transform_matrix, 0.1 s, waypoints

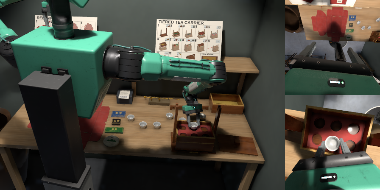R 438 -543 906, -40 -22 -89, -48 88 0, 48. L 423 251 1457, 0 0 -100, 0 -100 0, 110. Base. Camera -752 -481 1868, 82 18 -55, 22 -98 1
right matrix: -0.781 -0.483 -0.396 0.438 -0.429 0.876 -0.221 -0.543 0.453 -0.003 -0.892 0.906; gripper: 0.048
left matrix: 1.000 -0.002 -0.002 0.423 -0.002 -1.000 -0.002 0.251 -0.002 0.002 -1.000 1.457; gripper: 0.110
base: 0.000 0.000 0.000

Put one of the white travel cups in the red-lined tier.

right matrix: -0.777 -0.489 -0.396 0.438 -0.439 0.872 -0.215 -0.544 0.451 0.007 -0.892 0.895; gripper: 0.041
left matrix: 1.000 -0.002 -0.002 0.422 -0.002 -1.000 -0.002 0.251 -0.002 0.002 -1.000 1.457
